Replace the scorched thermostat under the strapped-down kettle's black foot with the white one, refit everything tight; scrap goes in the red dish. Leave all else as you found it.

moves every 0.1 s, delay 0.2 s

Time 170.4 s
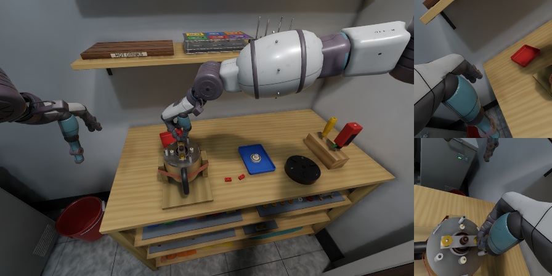C542 R473598364501600501403501525000t520545652i527560653m509555585e605514333 L406584342500600500518500402119t522514652i530370654m506370654e334538230 E490542

R503505501499484499500e499529504
R502499501499495499500
R501496501500505499500
R500494500500508500500t501506498i500498499m500500499
R500495499500506500500t501506499m500500497
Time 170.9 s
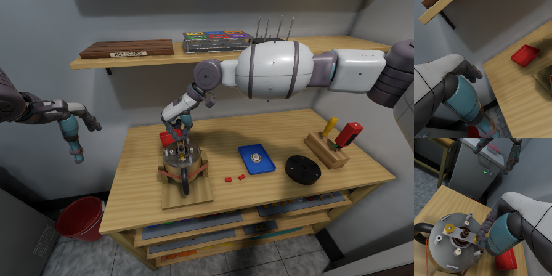C542 R474597363502600500400502498000t520547652i527565655m509555585e606529334 L406584342500600500518500402119t522514652i530370654m506370654e334538229 E490542

Rt500495501i499504501m500499500
Ri499504502m500499509
Rt500497501
Rt500499501i499499500
R500501500
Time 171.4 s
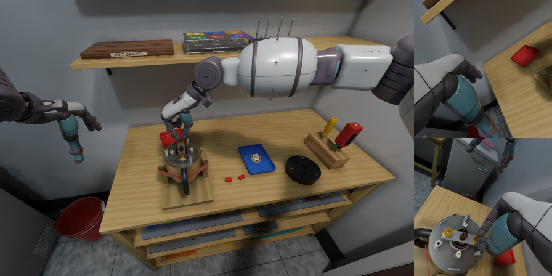C542 R474596363502600500400502505000t520544652i526569656m509554588e607527333 L406584342500600500518500402119t522514652i530370654m506370654e334538229 E490542

Rt501502500i500498499
R501502500t501503500
Ri500499500
Rt501503500
Ri500499500
Rt500503500
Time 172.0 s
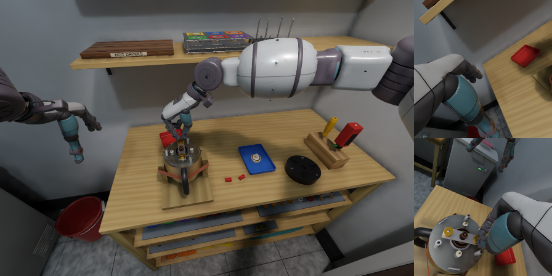C542 R474596363502600500400502505000t521547653i525567655m509554593e607527333 L406584342500600500518500402119t522514652i530370654m506370654e334538229 E490542

R500500500500509500500t500503500i500498499
R500500500500521500500t500502500e502480496
R500499500501529500500t500502499i500495498m500500499
R500499499501532500500m500500497e501492498
R500500499500534500500i501495499m500500496e503513501
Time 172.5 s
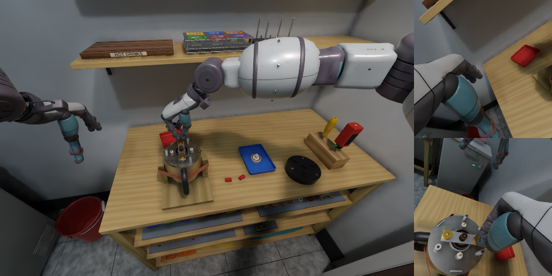C542 R474597363502600499402502519000t521549653i525566655m509554593e607524332 L406584342500600500518500402119t522514652i530370654m506370654e334538229 E490542

R501501500500536500500m500500496
R501499501501538500500m500500496
R500501500501541499500
R500501499501544499500e469498513
R500501499501549499500e461493515
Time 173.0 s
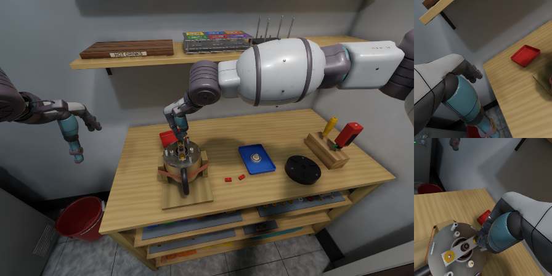C542 R475596363501600498431502572000t521548653i525564655m509554588e606523333 L406584342500600500518500402119t522514652i530370654m506370654e334538229 E490542

R500500499501553499500
R499499499501556498500m500500499e442495517
R499502498500556498500
R499500499500556498500e438482510
R500502498499555497500e437460503
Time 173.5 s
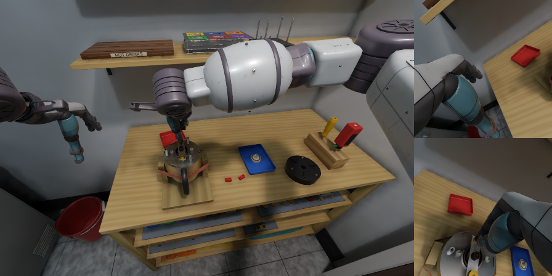C542 R475597363498600498513502599000t521548653i525564655m509554586e586523340 L406584342500600500519500402119t522514652i530370654m506370654e334538229 E490542

R499503499500541497500e448454497
R499509499e470475497
R501514500500501498500t500502499i500498499e489493499
R502515500499492499500
R501516500499476500500
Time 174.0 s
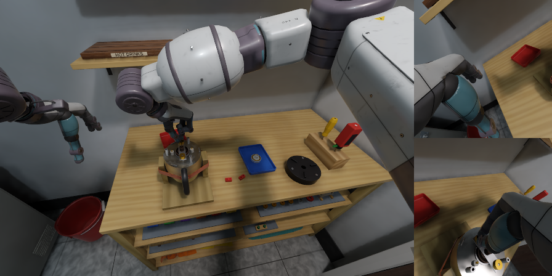C542 R475598363498600500578502563000t521548653i525564655m509554585e563509342 L406584342500600500518500402119t522514652i530370654m506370654e334538229 E490542

R500515500498458500500i500501500m500500501
R500515500498446499500t501508498i501500500
R501515500498443499500t501510497i500498499m500501498
R500514500498443500500m500500496e557509490
R500515500497443500500e557510487
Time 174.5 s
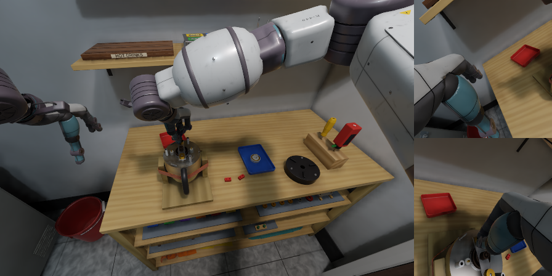C542 R474599365500600500536500593000t521544653i526559653m509554586e573508341 L406585342500600500518500402119t522514652i530370654m506370654e334539230 E490542

R500514499498446499500t501511498m500500496e547511487
R501514499498452499500e537510490
R501514500498457500500e527508492
R501514500498463500500t501509498i500501501m500501500e517507495
R501514500499468500500i499503501m500500503e510505498
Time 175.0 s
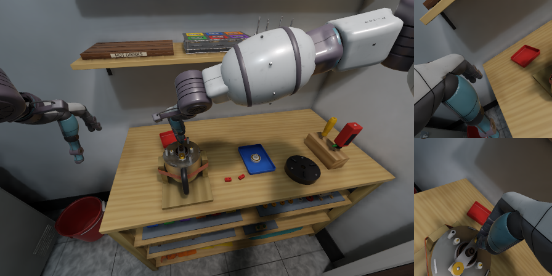C542 R474599364501600500445501584000t521544654i526558653m509555580e598509334 L406584342500600500518500402119t522514652i530370654m506370654e333538230 E490542

R501515501499471499500t501508498m500500505e505506500
R501516501499472499500t501509498i500499500m500499506e503510502
R501515501499472499500t502511497i501497499m500500501e502524505
R501515501499471499500i501494498m500500497e506542507
R500513502499471500500t501505499i500499500m500500498e504556509
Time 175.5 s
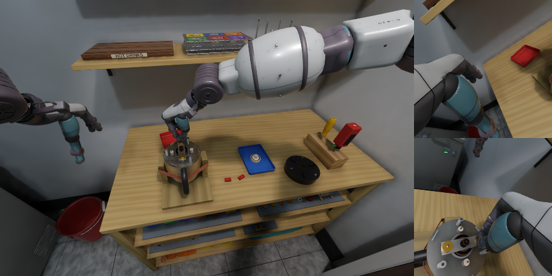C542 R473599364501600500408501540000t520546654i526561654m509555585e603509332 L406584342500600500519500402119t522514652i530370654m506370654e334538230 E490542

R500512502499473500500m500500502e502557508
R501506501499482500500e499536505
R501498502499493500500m500500504e500511501
R500495502500503500500t501504499i500499500m500500503
R500493501500510500500m500500503
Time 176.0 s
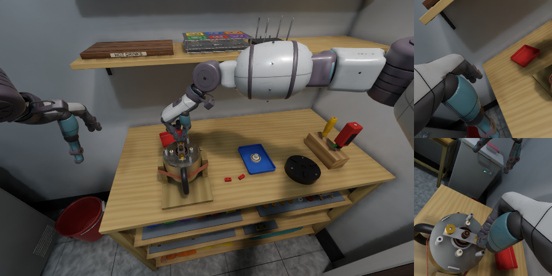C542 R474598363502600500400502496000t521547653i525563655m509554585e605528335 L406584342500600500518500402119t522514652i530370654m506370654e333538229 E490542

R501495499500520500500t501506498i500498499m500500503
R501498499500527500500t502509498i501493498m500500498
R501500499501531500500t502509498m500500496
R500501500501532500500t502508498e504498498
R500500500501534501500t502507498i501494498m500500496e501512501
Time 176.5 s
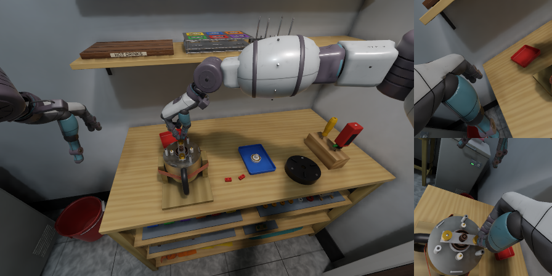C542 R474596364502600499402503521000t520549653i525564655m509554589e607523333 L406584342500600500518500402119t522514652i530370654m506370654e334538229 E490542

R501502500500535500500t501502499i500498499
R501499501501537500500i500499500m500500501
R500500499501540500500t502503498i501498499m500500503
R499501498501544499500i501497499m500500502e470497513
R500501499500549499500t501503499e458492515
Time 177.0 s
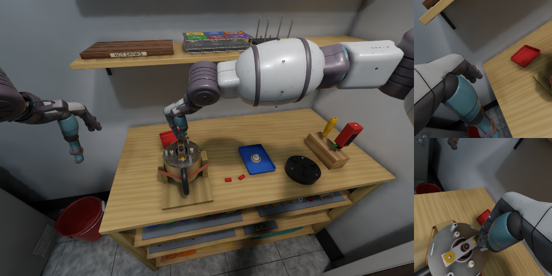C542 R474596364501600498432502574000t520548653i525565655m509554583e605523333 L406584342500600500518500402119t522514652i530370654m506370654e334538229 E490542

R500501499500553499500
R500501499500556498500e443497517
R500503498500556497500e439500516
R499499499500556497500e437482510
R499500498500555498500e442481506
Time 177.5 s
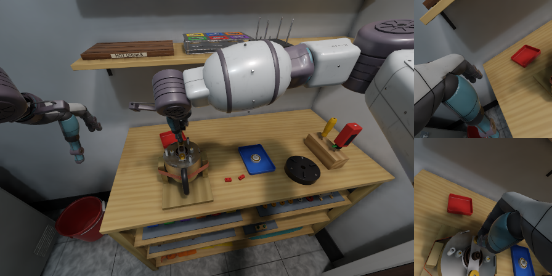C542 R475597363498600497515503599000t520548653i526564655m509554585e586523341 L406585342500600500519500402119t522514652i530370654m506370654e334538229 E490542

R499504498500539498500
R500513498i500498499
R501515500499500498500
R501516500499490499500
R500516500499474499500e515498498
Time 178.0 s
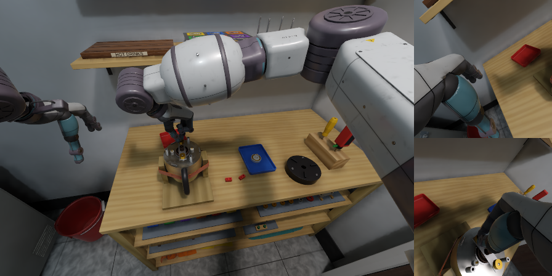C542 R475598363498600500578502563000t520548653i526564655m509554585e565518343 L406584342500600500519500402119t522514652i530370654m506370654e334538229 E490542

R500516500498456499500t501503499e534496495
R500516500498446499500i500501501e546497492
R501516501497443499500i501502501e553501489
R500516501497442499500e555504487
R500516501498442499500t501504498e553511486
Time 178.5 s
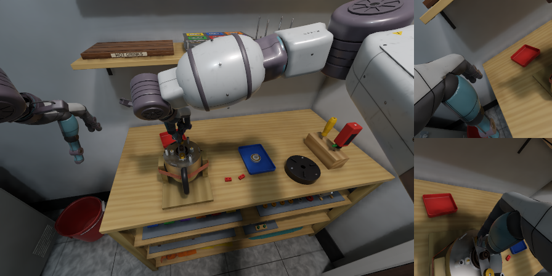C542 R474598364499600501535500594000t520546653i526561653m509554585e577515342 L406584342500600500518500402119t522514652i530370654m506370654e334538230 E490542

R500516500498447500500i500504501e548513486
R500516500498453500500t501508498i500502501e536510488
R501516500498458499500t502510497i500500501m500500497e525506491
R501516499498462499500t502510498m500500496e517505494
R501516500499466499500t502511498
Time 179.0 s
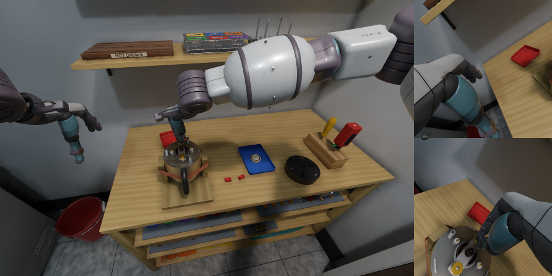C542 R474599365501600500444500583000t520545653i527559653m509554585e600515335 L406584342500600501518501402119t522514652i530370654m506370654e333538230 E490542

R501516501499469499500i499500500m500500497
R501515501499470499500m500501497
R501515501499470499500t502509498i499503501m500501500
R501515501499470499500t502507499m500500504e501538506
R501515501499470499500m500499506e501554507
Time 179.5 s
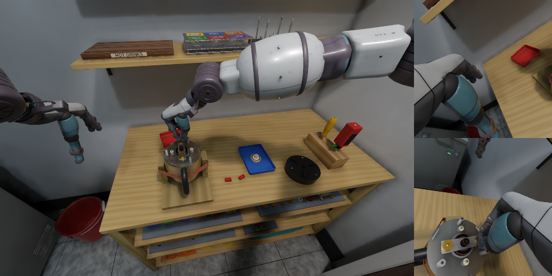C542 R473598364501600500407501536000t520545654i526559653m509555580e605516333 L406584342500600500518500402119t522514652i530370654m506370654e334538230 E490542

R501509502499477500500i500501500e497543506
R501501502499488500500m500500504e497520503
R500496502499499500500t501503499i499501500m500500504
R500494501500507500500t502510497i501492497
R500494500500507500500t502503499i500502501m500500501
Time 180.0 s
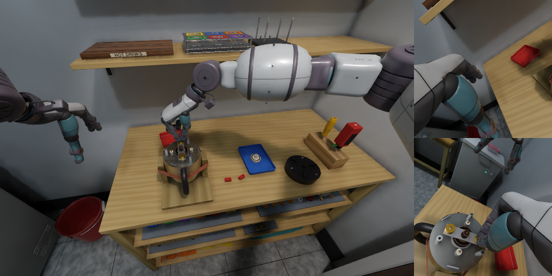C542 R474598363502600500400502496000t520547654i526562654m509554586e605532334 L406584342500600500518500402119t522514652i530370654m506370654e333538229 E490542

R501497499500504500500t502504499m500500501
Rt502505499i499503501m500500502
hold
Rt502506498i500498499
Rt502507498i501496499m500500499
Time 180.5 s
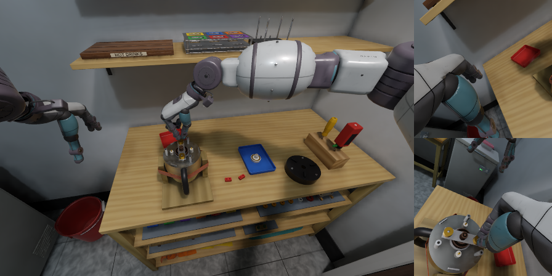C542 R474596364502600500400502504000t520547654i526563655m509554590e606530334 L406584342500600500518500402119t522514652i530370654m506370654e334538229 E490542

Rt502508498i501494498m500500496
R500500500500503500500t502505499i500497499
R500500500500514500500t502504499m500500496
R501500500500526500500i501498499e505479495
R502500499500532500500e506483495
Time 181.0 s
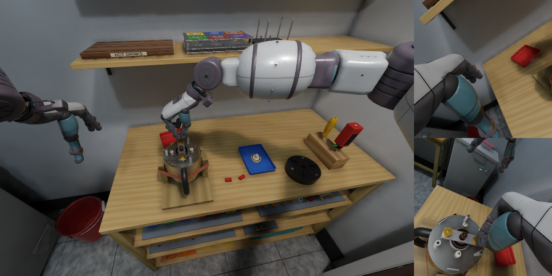C542 R474596364502600500400502505000t520549653i525564655m509554587e607530334 L406584342500600500518500402119t522514652i530370654m506370654e334538229 E490542

R501500499501533500500e506504498
R501502499501535500500e500516502
R501501501501536500500
R501500501501539500500t501503499
R500500500500543500500i500498500e477495510
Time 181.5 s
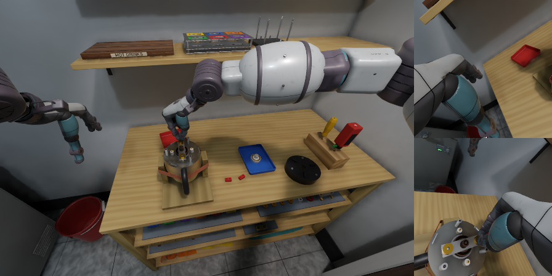C542 R474596363502600499417502556000t520549653i526565655m509554585e608528333 L406584342500600500518500402119t522514652i530370654m506370654e334538229 E490542

R500501498500547499500
R500500499501551498500e455492517
R500502499501555498500
R499500500501556498500t501502499e441500518
R499501498500556498500m500500501e438487514
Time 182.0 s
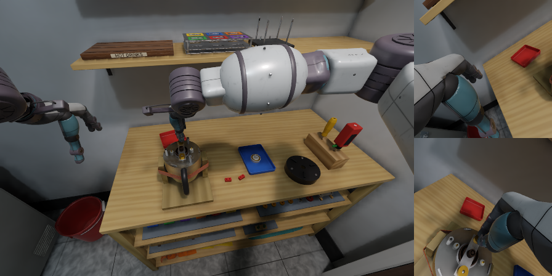C542 R475597363499600497481502598000t520549653i526565655m509554585e596527338 L406584342500600500519500402119t522514652i530370654m506370654e334538229 E490542

R499501498499556498500e435459506
R499500498500550498500t501503499e443457501
R500505499500530497500
R501516499499509497500m500500499
R502514502500496499500
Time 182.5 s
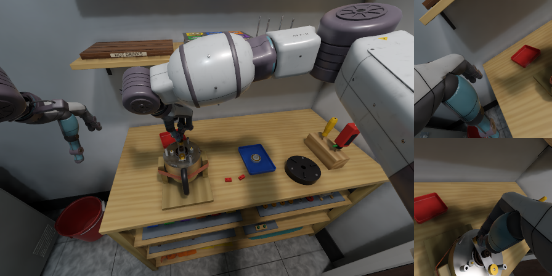C542 R474597363496600500571503571000t520548653i526564655m509554586e568516342 L406584342500600500519500402119t522514652i530370654m506370654e334538229 E490542

R501516501499485500500t502504499e508502500
R500516501498467499500t501503499i500502500m500500501e523496497
R500516501498451499500i500503501m500500502e539495493
R500516502498444499500i500504501m500500503e550499491 Le501499501
R501515501498443499500e555504489
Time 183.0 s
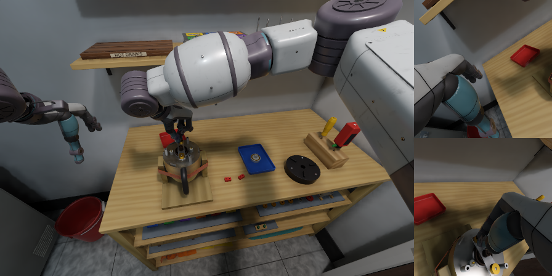C542 R475598364498600501560501580000t520546653i526561654m509554585e568513343 L406584342500600500518500402119t522514652i530370654m506370654e333538230 E490542

R501515501498443500500i500504501e556509487
R501515501498445500500t502510497i500502500m500500499e551511486
R501515500498450500500i500502500m500500497e543511487
R501514500498455499500m500500496e531509490
R501515501499460499500t503511497i500501500m500500496e522504492
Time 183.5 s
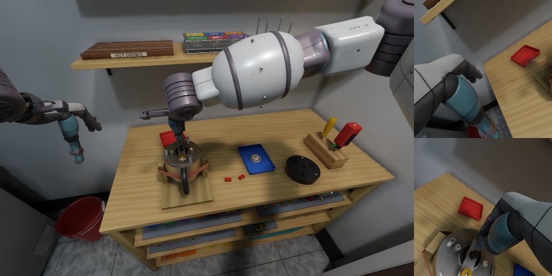C542 R474598364500600500467500594000t519544654i527558653m509554588e594512336 L406584342500600500518500402119t522514652i530370654m506370654e333538230 E490542

R501515501499465500500m500500497
R502514501499468499500t503512497m500501497
R502514501499470499500m500501497
R501514501499470499500t503513498
R501514501499470500500i499501501e505536505
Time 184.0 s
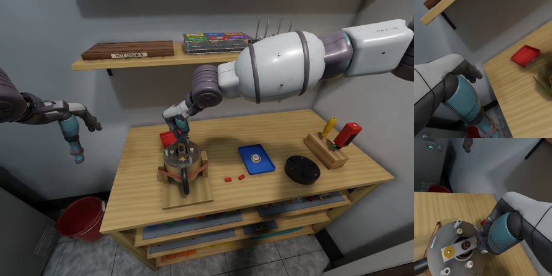C542 R474599364501600500414501552000t519544653i527557653m509555583e604513333 L406584342500600500519500402119t522514652i530370654m506370654e334539230 E490542

R501514501499470500500t503511498i499503501e504552507
R502514501499472499500t502507499i498506502m500499504e499558508
R501508502499481499500t503510497i500499500m500499507e497537505
R501501502t503511497i500497499m500500502
R501497502500502499500t503510498i501493498
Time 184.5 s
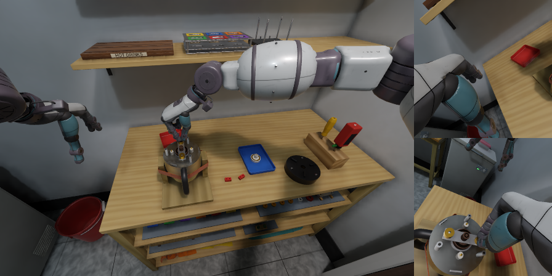C542 R473598364500600501400500502000t519546654i526560654m509555581e606529334 L406584342500600500518500402119t522514652i530370654m506370654e333538230 E490542

R501494501500509499500t503508498m500500498
R501494500500519500500t503502500i500502501m500499502
R501497499501527500500t503503499m500499505
R501500499500531500500m500500506
R500501500500533500500m500500506e501498499
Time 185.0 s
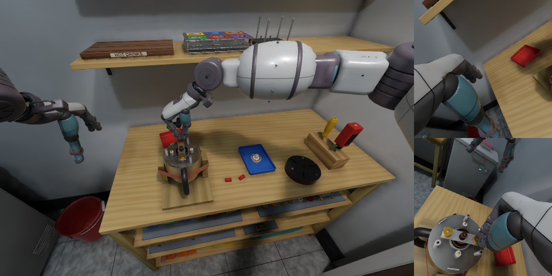C542 R474596364501600500400501510000t519547654i526561654m509554584e607529333 L406584342500600500518500402119t522514652i530370654m506370654e334538229 E490542

R500501500500535500500e498511502
R500502500501536500500t502504499
R501500500501538500500
R500500499500541499500e478497510
R500500499500544499500m500500501
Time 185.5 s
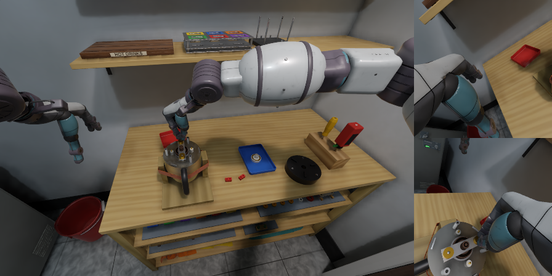C542 R474596363501600498423502564000t519547654i526563655m509554592e608527332 L406584342500600500518500402119t522514652i530370654m506370654e334538229 E490542

R499500499501549499500e458494516
R500502499500553498500
R499500499500556498500e442497518
R499501498500556498500t502503499e439491515
R499501498500556497500e436469509
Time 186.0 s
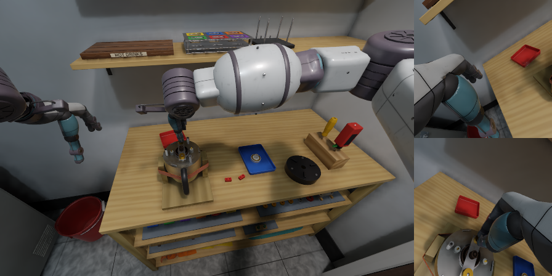C542 R475596363498600498495502600000t519547654i526563655m509554593e592527339 L406584342500600500519500402119t522514652i530370654m506370654e334538229 E490542

R499500498500554497500e437455502
R499505498500536497500
R500512499t502504499m500500499e481494501
R502518499499499499500
R502515500499489499500t502504499
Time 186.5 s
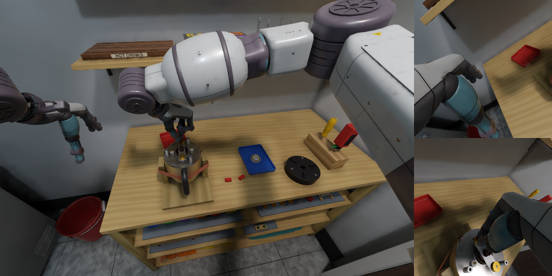C542 R474598364497600500575502566000t519547653i526563655m509554593e565516343 L406585343500600500519500402119t522514652i530370654m506370654e334538230 E490542

R501516501498472499500t502504499
R500516501498455499500i500504501e536498495
R500516501498446499500t502506499i500503501e548497492
R500516501498443499500m500500499e553500489
R500516501497443499500t502507498e556507488 Le500499500
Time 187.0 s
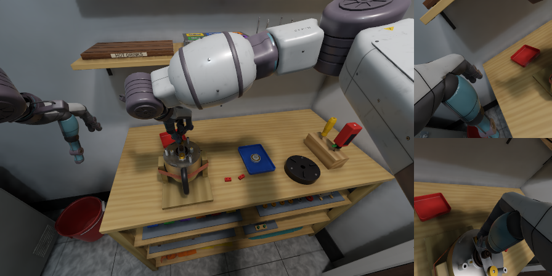C542 R474598364499600501549500587000t519545654i526560654m509554592e572513342 L406584342500600500518500402119t522514652i530370654m506370654e334539230 E490542

R501516501497444499500t502507498i499505501e555509486
R501516500498448500500t503507499e546513487
R501515501499453500500t503508498i499503501e534511489
R501515501499458500500i499504501e524506492
R501515501498464499500t503507499i499506502e514505495
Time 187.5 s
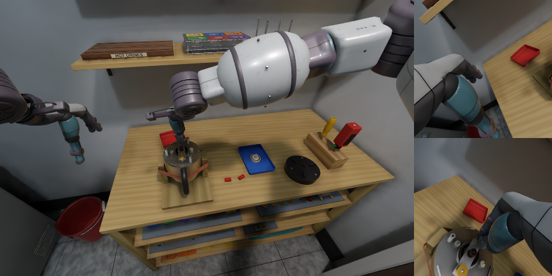C542 R474599364500600500456500590000t519544654i526558653m509554591e597512336 L406584342500600501518501402119t522514652i530370654m506370654e333538230 E490542

R501515501498468499500t502508499i499505502e507505498
R501515501499470499500e504507500
R501516501499470499500t502506499i499506502m500500501
R500516502500470499500t503509498i500502501e504530505
R500516502499471499500t503510497i500501500m500500499e505548507
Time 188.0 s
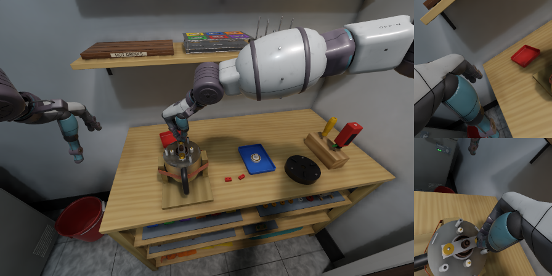C542 R474598364501600500411501546000t519545655i526559653m509554591e605512332 L406584342500600500518500402119t522514652i530370654m506370654e334538230 E490542

R501516502499471499500t502506499i499506502e501558508
R501512501499477499500t503510497i500501500e499547506
R501504501499487499500t503512497i500499500m500500496e498522503
R500499501500498499500t503510497i500499500
R500496501500506499500t503510497i500497499m500500496
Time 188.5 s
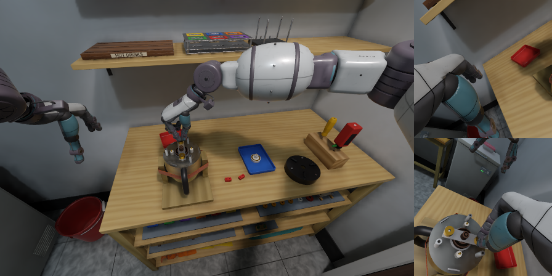C542 R474598364501600501400501499000t519546654i526560654m509554590e606531335 L406584342500600500518500402119t522514652i530370654m506370654e333538230 E490542

R500494500500508500500t503503499i500502500
Rm500500501
Rm500500504
Ri499503501m500500505
Rm500500504
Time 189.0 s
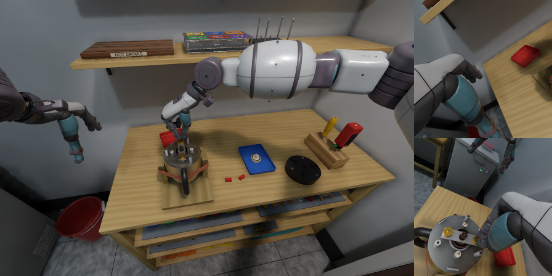C542 R474596364501600500400501503000t519546654i526561654m509554586e607530334 L406584342500600500518500402119t522514652i530370654m506370654e334538229 E490542

Rm500500503
Rt502506499i500499500
Rm500500499
Rt502505499
Ri500497499m500500497
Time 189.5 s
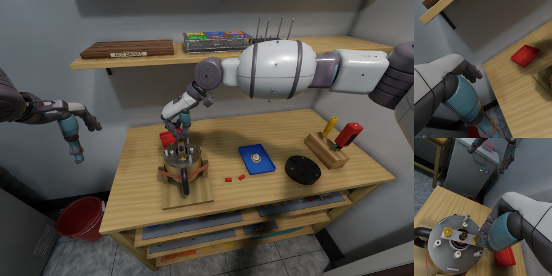C542 R474596363501600500400501503000t520548654i525565655m509554592e607530333 L406584342500600500518500402119t522514652i530370654m506370654e334538229 E490542

hold
Ri501497499
Rm500500499
Rm500500499
R500501500500507500500m500500498
R501501500500520500500
R502500500500530499500m500501498e505478495
R502499500500533500500e502488497
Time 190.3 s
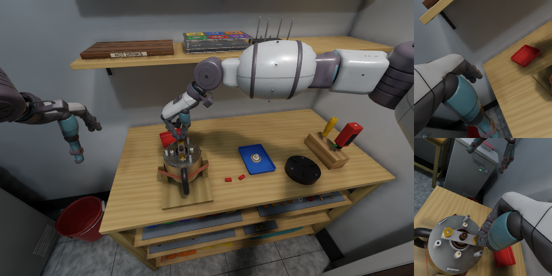C542 R474596363501600500400501507000t520549654i526565655m509554588e607529333 L406584342500600500518500402119t522514652i530370654m506370654e334538229 E490542

R501500500500534500500e502507500
R501501500501536500500t501503498i500498499m500500499
R501500501501537499500
R500499500501540499500
R500501499501543499500
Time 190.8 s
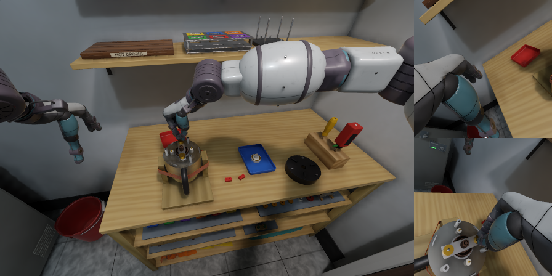C542 R475596363501600498420502560000t520549653i526565655m509555586e608526333 L406584342500600500518500402119t522514652i530370654m506370654e334538229 E490542

R499501499501547499500e463497515
R500500499501552499500
R500500499501556499500e444497518
R499501498500557498500e440498517
R499500499500556497500i501498500e436477511
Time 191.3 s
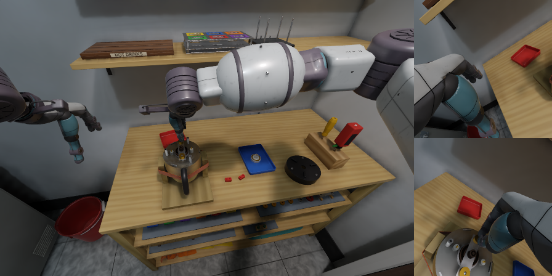C542 R475596363499600498488502599000t520549653i525565655m509555585e594526338 L406584342500600500519500402119t522514652i530370654m506370654e334538229 E490542

R499499498500556497500e435456504
R499502499501545497500e448461500
R500511498500524498500
R500512500500504499500i500498499
R502515500499493499500
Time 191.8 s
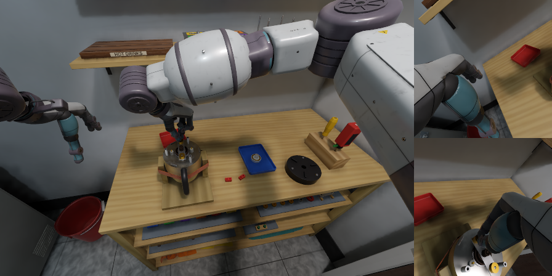C542 R475597363498600499574502567000t520549653i526565655m509555585e566514342 L406584342500600500518500402119t522514652i530370654m506370654e334538229 E490542

R501517500498479499500e510501499
R500517500498461499500t501503499i500501500e527497496
R500517500498448499500e542497493
R500517500497443500500e553503491 Le500504501
R500517500497443500500e557507489
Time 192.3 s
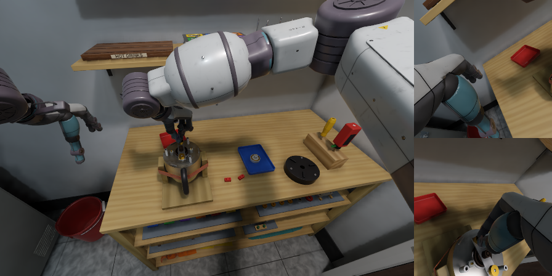C542 R475599365499600501557500582000t519547653i526562654m509555585e569513343 L406585343500600500519500402119t522514652i530370654m506370654e334538230 E490542

R501517500498443500500t501503499i500502501e556511487
R501517499498446499500i500503501e550513487
R501516499498451499500i500504501e541511488
R501517499498456499500e528509491
R502517500498461500500e520507493
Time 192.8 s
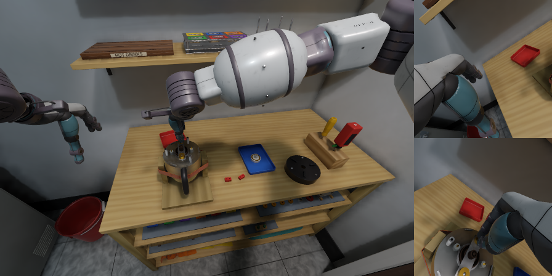C542 R474598364500600500463500593000t519546653i527561654m509555585e595511336 L406584342500600500518500402119t522514652i530370654m506370654e333539230 E490542

R502517500498466499500t501503499i500504502e513505496
R502516500498469499500
R501517500499470499500
R501516501499470499500i500505501e504524504
R501516500499470499500t501503498e503541507
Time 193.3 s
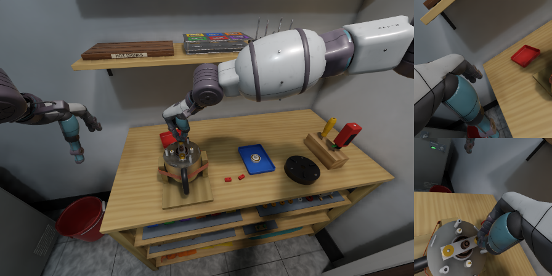C542 R474599364501600500413501550000t519546653i527561654m509555585e604512332 L406585342500600500518500402119t522514652i530370654m506370654e334539230 E490542

R501516500499470499500i500506501e503554508
R502514500499473499500i500506502e500554507
R502507500499483498500e496531505
R502500501499495498500
R501497501500504499500
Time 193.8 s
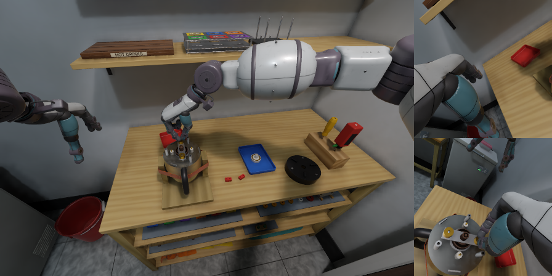C542 R474598364500600500400500501000t519546652i527561653m509555585e606529334 L406584342500600500518500402119t522514652i530370654m506370654e334538230 E490542

R501495500501511500500
R501496500501520500500t501506499i500496499m500500499
R501498500500528500500t501506499m500500497e504477495
R500500500500531500500i500495499m500500496
R500500499500533500500t501501501i500499500m500500496e502501499
